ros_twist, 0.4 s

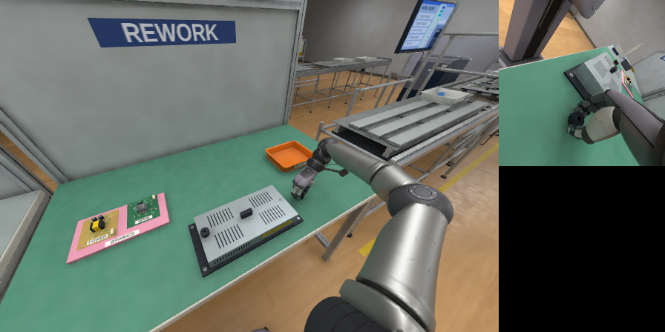R 407 -415 816, 0 0 -100, -8 100 0, 19, tips 13 24 105, 21 56 105, 5 55 105, -8 36 47. Base. Camera 126 -42 1307, 68 -36 -63, -47 -88 0

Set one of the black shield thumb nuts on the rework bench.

twist: {linear: {x: -0.001, y: 0.000, z: -0.001}, angular: {x: 0.00, y: 0.00, z: -0.01}}
gripper: {position: 0.030}
thumb: {thumb_x: -0.001, thumb_y: -0.023, thumb_z: 0.002}
index: {index_x: 0.001, index_y: 0.018, index_z: 0.001}
middle: {middle_x: 0.000, middle_y: 0.020, middle_z: 0.002}
ring: {ring_x: 0.000, ring_y: -0.001, ring_z: 0.005}
cmd_vel: {linear: {x: 0.000, y: 0.000}, angular: {z: 0.000}}
